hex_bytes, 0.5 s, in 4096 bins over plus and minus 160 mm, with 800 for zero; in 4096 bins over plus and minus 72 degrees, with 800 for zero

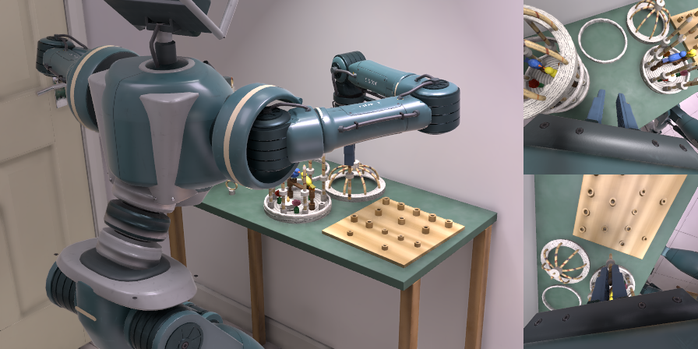R 167 720 1661, 1 100 0, -22 0 -98, 7. L -102 754 1849, 54 84 9, 16 0 -99, 21. Base. Camera 864, -2 41 91, 100 4 0

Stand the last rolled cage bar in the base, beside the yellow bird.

5247E687D800800800EF7800800800800800800CE6800800800
